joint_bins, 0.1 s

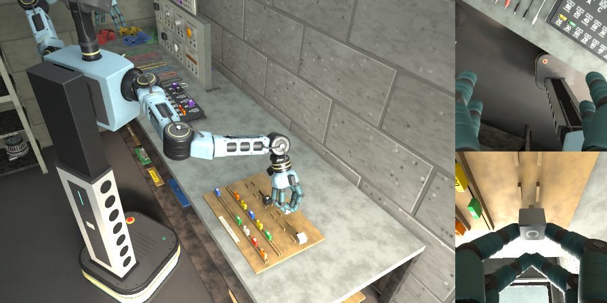R joints 101 129 -103 80 57 -76 -14, 56 -802 959, -22 -41 -89, 87 -50 1, 20, tips 19 -17 130, 19 19 130, -19 5 127, -19 -4 127. L joints 153 52 -122 98 -52 107 -50, 401 268 1262, 0 0 -100, 0 -100 0, 112, tips 19 66 131, 19 -66 131, -19 -66 131, -19 66 131. Torso joints 732. Base. Camera -733 -1023 1828, 67 39 -63, 51 -86 1

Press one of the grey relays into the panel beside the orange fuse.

126 131 129 145 127 121 140 10 128 128 128 128 128 128 128 128 128 128 128 128 128 128 128 128 128 128 128 255 128 128 128 128 128 128 128 128 128 128 128 128 128 128 128 128
